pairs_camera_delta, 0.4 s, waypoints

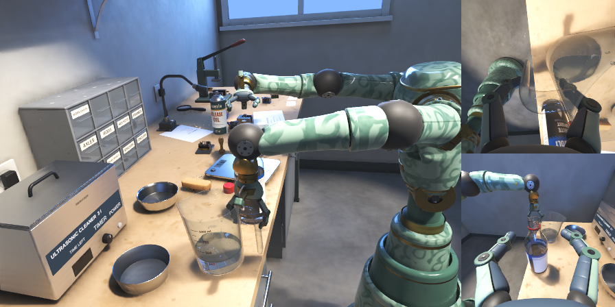R 30 -124 870, -7 52 -85, -99 3 10, 52, tips 0 -32 96, 0 31 97. L 37 136 659, 5 91 41, -92 -11 36, 40, tips 0 29 96, 0 -22 96. Camera 519, -7 -91 -41

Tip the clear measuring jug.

R: position x=+0 y=+0 z=+0 grip=+1 thumb thumb_x=+0 thumb_y=+0 thumb_z=+1 index index_x=+0 index_y=+0 index_z=+0 | L: position x=+5 y=+10 z=+5 rotation rx=+0.0 ry=-1.7 rz=+3.7 grip=-15 thumb thumb_x=+0 thumb_y=-39 thumb_z=-19 index index_x=+0 index_y=+44 index_z=-33
